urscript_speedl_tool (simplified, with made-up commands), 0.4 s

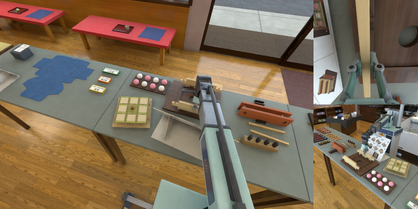R 251 803 594, 0 100 0, 34 0 94, 15. Base. Camera 886, 0 79 61, 100 0 0

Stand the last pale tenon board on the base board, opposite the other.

speedl(in_tool([0.000, 0.000, 0.001, 0.00, 0.00, 0.00]), a=5)
rq_move(184)
set_base([0.000, 0.000, 0.000])
